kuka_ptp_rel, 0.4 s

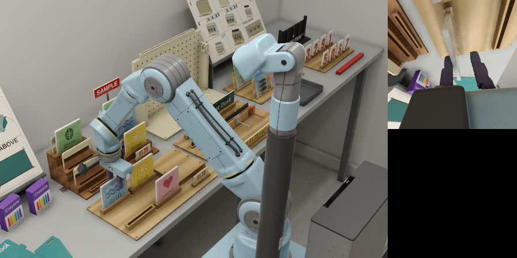R joints -10 39 -6 104 -4 43 79, 569 56 956, 0 1 -100, -100 0 0, 30. Torso joints 583. Base. Camera -451 921 2017, 52 -65 -55, -78 -63 1

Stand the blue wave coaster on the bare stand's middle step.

PTP_REL {A1 0.00, A2 0.12, A3 0.01, A4 -0.01, A5 0.05, A6 -0.11, A7 0.01}
GRIP(0.0)
